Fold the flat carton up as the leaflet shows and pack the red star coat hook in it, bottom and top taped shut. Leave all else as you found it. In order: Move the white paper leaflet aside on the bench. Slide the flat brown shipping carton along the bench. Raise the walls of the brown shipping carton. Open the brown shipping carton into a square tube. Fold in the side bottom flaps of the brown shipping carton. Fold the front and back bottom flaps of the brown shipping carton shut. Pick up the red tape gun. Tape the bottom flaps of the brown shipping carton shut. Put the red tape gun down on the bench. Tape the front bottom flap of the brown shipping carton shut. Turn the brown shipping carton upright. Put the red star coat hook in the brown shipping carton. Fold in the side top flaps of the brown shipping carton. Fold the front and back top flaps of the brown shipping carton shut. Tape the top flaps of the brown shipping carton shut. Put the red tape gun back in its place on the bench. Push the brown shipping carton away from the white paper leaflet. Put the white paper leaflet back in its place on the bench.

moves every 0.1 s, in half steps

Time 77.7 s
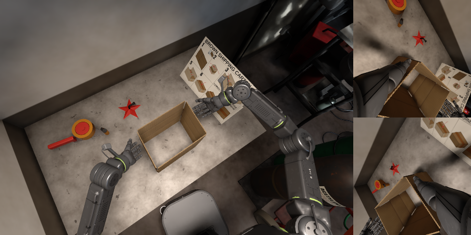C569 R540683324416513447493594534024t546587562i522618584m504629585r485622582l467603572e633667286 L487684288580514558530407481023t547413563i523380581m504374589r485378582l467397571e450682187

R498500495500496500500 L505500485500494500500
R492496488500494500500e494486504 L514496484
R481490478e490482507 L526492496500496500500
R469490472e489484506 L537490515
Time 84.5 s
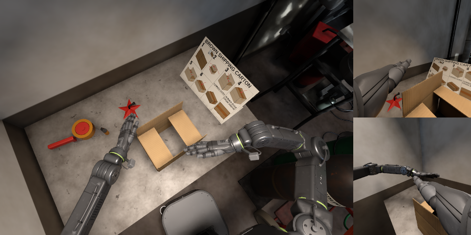C569 R543666265467567433408492537024t546587562i522618585m503629585r485622581l467603572e648669280 L483686297564570533525522406025t547413563i523380581m504371585r485379582l467397571e443655187

R499576493541482492500 L502516501486534531500
R501576494541484492500 L502518501484534530500
R501576494541484492500 L501518503480532530500
R501562494533488495500 L502512501482526525500
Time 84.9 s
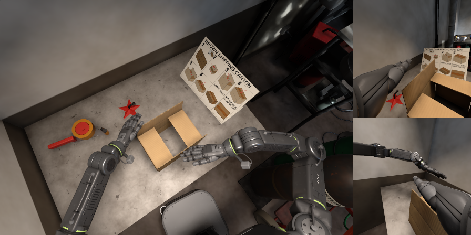C569 R543680264477582448404489525024t546587562i522618585m503629585r485622581l467603572e647672280 L483690296555582514502516401025t547413563i523380581m504371585r485379582l467397571e445655194

R501538494521492497500i500499500
R502514496i501502497 L501502498
hold
hold
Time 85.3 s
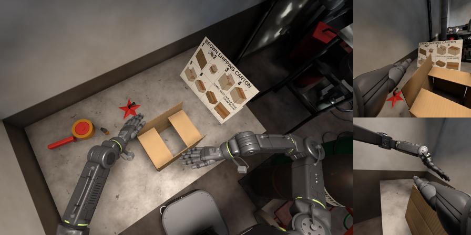C569 R543685264480587455403488521023t546587562i522617585m503629585r485622581l467603572e646673280 L483691296550586506494511401025t547413563i523380581m504371585r485379582l467397571e446655197

Ri500503496
R501504498502500501500 L501500498499502502500
R502524496513496500500 L502506501491508511500
R501548494528492497500 L502512501483516518500
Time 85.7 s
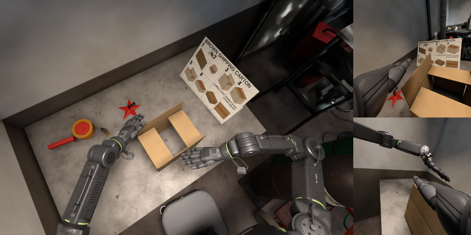C569 R543687264480588458403487519024t546587562i522618585m503629585r485622581l467603572e646673279 L482692296548588503492508401025t547413563i523380581m504371585r485379582l467397571e446655198

R502564492537490497500 L501516503477522527500
R502572492541490497500 L501518503471524529500
R502572492543490498500 L503518503469522530500e533470563
R502572492543492498500 L503518503468518531500
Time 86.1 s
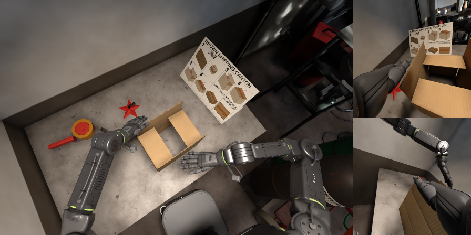C569 R543699264484596478402486511024t546587562i522618585m503629585r485622581l467603572e646676278 L482696297533593483479489403025t547413563i523380581m504371585r485379582l467397571e450652206

R502572490544492500500 L502518501466516531500
R501568489541492501500i500499500 L502518501467512529500
R502548492530494501500i500502497 L502512501476508520500
L502504501488504512500
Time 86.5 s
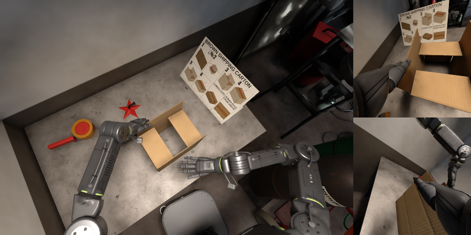C569 R544709264484599499401484503023t546587562i522617586m503629585r485622581l467603572e647681276 L482698297518592465476470408025t547413563i523380581m504371585r485379582l467397571e457647216

hold
hold
hold
hold
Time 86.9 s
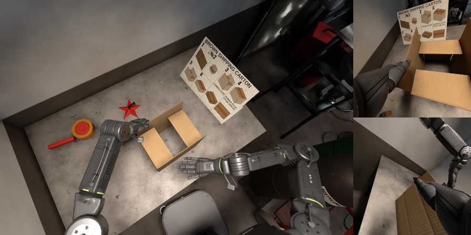C569 R544710263484599500401484503024t546587562i522618585m503629585r485622581l467603572e647681276 L482698297516592464476469408025t547413563i523380581m504371585r485379582l467397571e457647217

R482492516 L508494482500502500500
R465484532500504500500 L519488464
R454484543499508502500 L530490448
R452490542501512503500 L536500440
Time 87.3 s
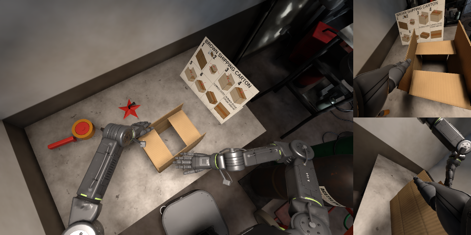C569 R539708268484599500401484505024t546587562i522618585m503629585r486622582l467602572e642681278 L484697293516592464475469408025t547413563i522379581m504371585r485379582l467397571e455646214

R455502541502516505500r499500500 L541514435
R457512542502520505500 L542526438e478504466
R457526540501522507500l498501499 L539538443i505502503e484506473
R461538537501522507500i500499500r496502497e471528496 L535548452i507503504
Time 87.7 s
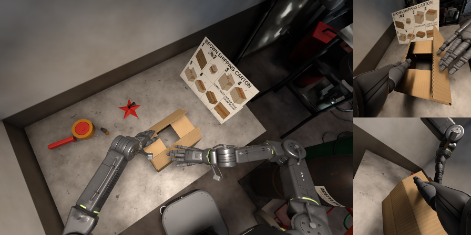C569 R531710275481598502403480515024t546587562i522618585m503629585r491620585l466603571e636684279 L491702282516592465476469408028t547413563i518375576m502370583r485379582l467397571e451646207

R476550537501522507500i501502497r494502497 L528552462i508504505
R491552540502520505500r493502497 L519550473i507505506
R506552536501518503500r491502496l501500500 L513546482i505507508m503502503
R511548529501516503500 L509540489i503506507m504504506
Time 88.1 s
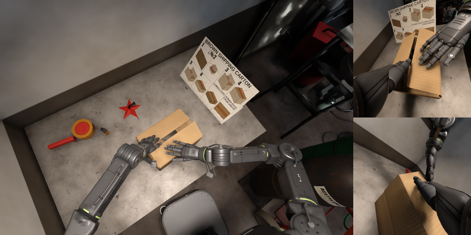C569 R529718281477597505406476524024t546587562i522618585m505630584r489622582l466603571e635688277 L493709278516593466476470408027t547413563i525379581m502367580r485378581l467397571e449648205

R512538521500514500500m499499501r491501497 L508532493m504505507
R510532518500512500500r491500497 L504524495i500503504m504505506
R498526532501516507500r492499498 Li498499499m504505506
R483524552503522512500r493500497 Li497497497r500501502
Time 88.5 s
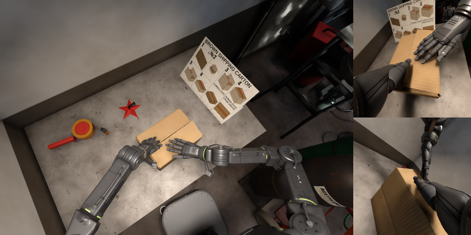C569 R529723285474596509409473530025t546587562i523619584m505631583r481624579l467603571e637691274 L494712277517593466476470408025t547413563i525382585m503368582r486378581l467397571e449650205

R466524559505526518500i500502497m497498503r496500497 Lm503506507
R457528555507526519500i499502497r497500497 Lm503507507
R465532537505520513500i498502497m497498503r505497504 Lm502507508r499501501
R481532518m500499502r507496507 Lm501507508
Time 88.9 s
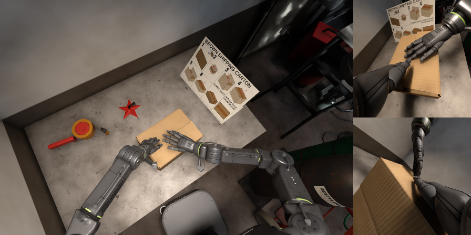C569 R522727294466593515417463540025t546587562i523621581m502629586r480622579l467603571e632698271 L494712278516593466475470408025t547413563i523380582m506370584r485378582l467397571e449650205

R494530504i498500499m501500500r506499505
R500528500i498498502r503501501 L503500497m500507507
R501522498i499499499m501497503 L501484498
Ri499497501m501498501 L499462497m499504504r501500500
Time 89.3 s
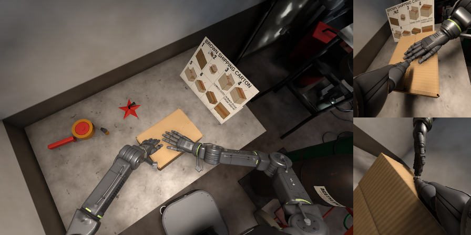C569 R522729294464592517418460541026t546587562i522622580m503630584r484623580l467603571e631701269 L494712277516592465475469408023t547413563i523380582m506375590r484378582l467397571e449650205

Ri499499499m501495505 L492434494
R503514499498500495500t501500501i499498500m502498502r501498502 L482414487m498496496
Ri499500498m501495505r501498503l499499501 L460408473m499495495
Rt500500501i500499501m501497502r501497503 L441418460m499495495
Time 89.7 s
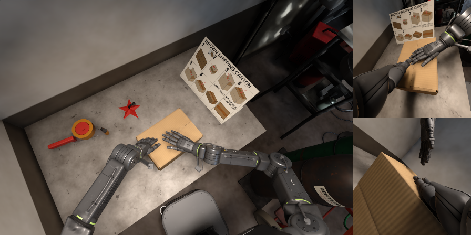C569 R522729294464591517418460541026t547588561i522621578m504631584r485624580l467603571e631701268 L490698275516592465475469408024t547413563i523380582m504373587r485378582l467397571e448646201

Rt500499502m501494505r501497504 L448444465
Ri501499503m501497502
Rt499499502i501499502m501494505r501497504l500499501 L490490493
Ri501499502m501497501r501498502
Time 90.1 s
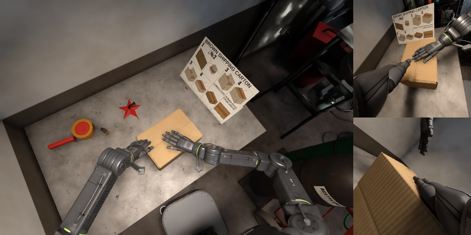C569 R522729294464591518418460541026t547588562i522622579m503630584r485623580l466603571e631701268 L485692271516592465475469408025t547413563i523380582m504371586r485378582l467397571e446644195

Rt501499502m501495503l500499502
Rt500499502i501499502m501496501
R502512496m501498499r501496504
Ri501498503m501498501r501495505l500498503
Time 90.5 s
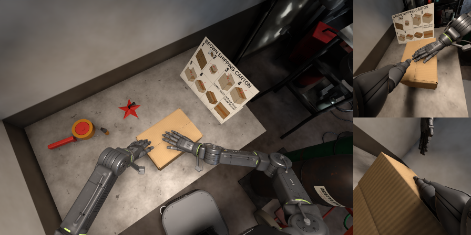C569 R522729294464592517418460541026t547588562i522622579m504629582r485623580l466604571e631701268 L485692271516592464475469408025t547413563i523380582m504371586r485378582l467397571e446644195

Rt499499502l501497504 Lt509507504i499504504m500502502
Ri501497504m500498503 Lt519528517i498510510m500511509r501505504l500501502
Rt500498502i500497504m500498503 Lt512553532i496523518m500525516r502511510l503505506
Ri500496505m500498504r501495505l501497503 Lt484573538i496523517m500527515r503522516l506510511
